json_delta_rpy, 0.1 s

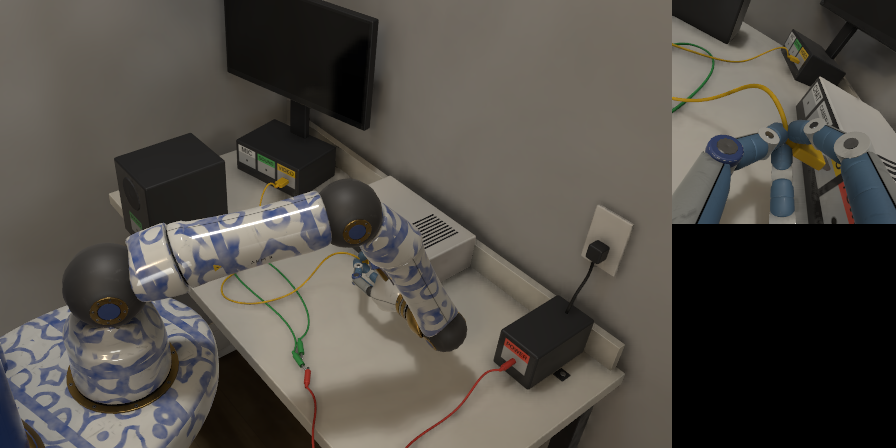R 558 -92 82, 38 91 -16, 93 -38 2, 1, tips 0 -5 147, 9 6 147, -10 3 147. Base. Camera -365 -647 1000, 66 44 -61, 59 -81 4

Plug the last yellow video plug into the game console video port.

{"arm": {"position": {"x": 3.8, "y": 4.5, "z": -5.6}, "rotation": {"roll": 0.5, "pitch": -0.1, "yaw": 0.5}, "grip": 0.00}}
